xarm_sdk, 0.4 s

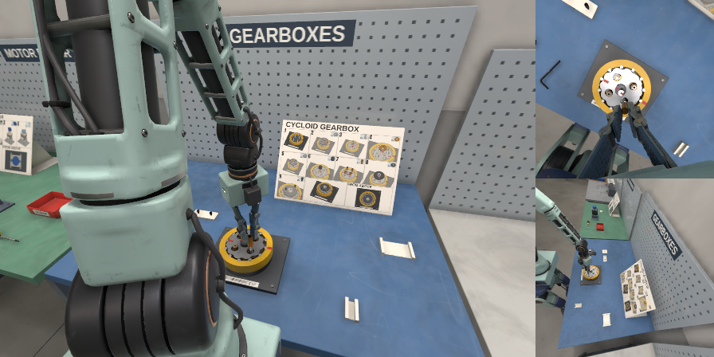R 344 40 128, 0 0 -100, 73 -69 0, 14. Base. Camera -72 -148 584, 80 25 -54, 28 -96 -3
arm.set_servo_cartesian([343.9, 40.1, 127.6, -180.0, -0.1, 46.6])
arm.set_gripper_position(84)
base.move(0.0, 0.0, 0.0)

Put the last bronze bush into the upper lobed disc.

arm.set_servo_cartesian([343.8, 40.0, 123.0, -180.0, -0.2, 46.6])
arm.set_gripper_position(42)
base.move(0.0, 0.3, 0.0)
